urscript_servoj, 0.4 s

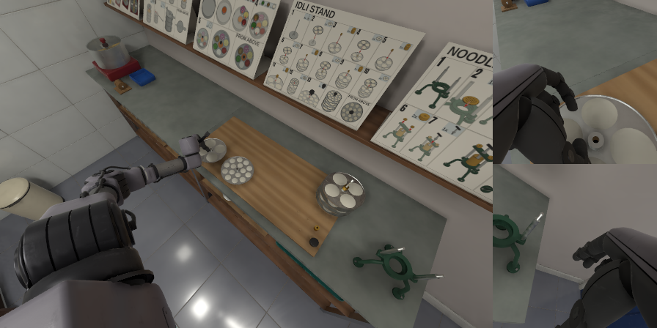R joints 21 3 116 -7 -100 0, 523 -318 283, 0 -13 -99, 99 -11 1, 96, tips 15 -12 123, 26 105 124, 5 106 125, -16 106 122, -40 102 103. L joints -19 49 79 7 -48 124, 365 698 68, 46 -1 -89, 11 -99 7, 21, tips 16 -21 108, 23 -71 110, 5 -43 74, -11 -40 66, -27 -37 59. Torso joints 550. Base. Head 56 57. Camera 199 58 850, 30 46 -84, 83 -55 0
servoj([0.3700, 0.0486, 2.0255, -0.1246, -1.7457, 0.0075]) # right
rq_move(0) # right
set_thumb([0.015, -0.012, 0.123]) # right
set_index([0.026, 0.105, 0.124]) # right
set_middle([0.005, 0.106, 0.125]) # right
set_ring([-0.016, 0.106, 0.122]) # right
set_little([-0.040, 0.102, 0.103]) # right
servoj([-0.3235, 0.8602, 1.3867, 0.1165, -0.8396, 2.1668]) # left
rq_move(199) # left
set_thumb([0.016, -0.021, 0.108]) # left
set_index([0.023, -0.071, 0.110]) # left
set_middle([0.005, -0.043, 0.074]) # left
set_ring([-0.011, -0.040, 0.066]) # left
set_little([-0.027, -0.037, 0.059]) # left
set_torso([0.550])
set_base([0.000, 0.000, 0.0000])
set_head([0.9843, 0.9921])

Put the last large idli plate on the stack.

servoj([-0.1684, 0.7347, 1.2279, 0.0399, -0.7956, 2.0595]) # left
rq_move(205) # left
set_thumb([0.016, -0.023, 0.108]) # left
set_index([0.023, -0.069, 0.110]) # left
set_little([-0.027, -0.038, 0.058]) # left
set_base([0.000, 0.000, 0.0001])
